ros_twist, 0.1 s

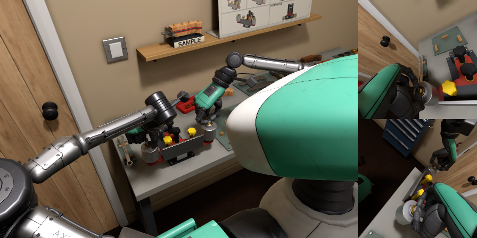R 473 -85 134, 0 -1 -100, -6 100 -1, 2, tips 18 34 106, 18 58 108, 7 44 70, -10 40 62, -21 40 55. L 479 138 133, 0 -1 -100, -94 -35 0, 1, tips 17 -34 106, 21 -57 108, 7 -44 70, -10 -40 62, -21 -39 56. Base. Camera -24 263 627, 71 -34 -62, -46 -88 -5

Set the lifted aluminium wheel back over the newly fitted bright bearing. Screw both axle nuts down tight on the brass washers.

right_twist: {linear: {x: 0.003, y: -0.007, z: 0.001}, angular: {x: 0.03, y: 0.01, z: -1.95}}
right_gripper: {position: 0.000}
right_thumb: {thumb_x: 0.000, thumb_y: 0.000, thumb_z: 0.000}
right_index: {index_x: 0.000, index_y: 0.000, index_z: 0.000}
right_middle: {middle_x: 0.000, middle_y: 0.001, middle_z: -0.017}
right_ring: {ring_x: 0.000, ring_y: 0.000, ring_z: -0.017}
right_little: {little_x: -0.005, little_y: -0.002, little_z: -0.016}
left_twist: {linear: {x: 0.002, y: -0.003, z: 0.001}, angular: {x: 0.00, y: 0.04, z: -1.18}}
left_gripper: {position: 0.000}
left_thumb: {thumb_x: 0.000, thumb_y: 0.000, thumb_z: 0.000}
left_index: {index_x: 0.000, index_y: 0.000, index_z: 0.000}
left_middle: {middle_x: 0.000, middle_y: 0.000, middle_z: 0.000}
left_ring: {ring_x: 0.001, ring_y: 0.004, ring_z: -0.015}
left_little: {little_x: -0.005, little_y: 0.000, little_z: -0.016}
cmd_vel: {linear: {x: 0.000, y: 0.000}, angular: {z: 0.00}}
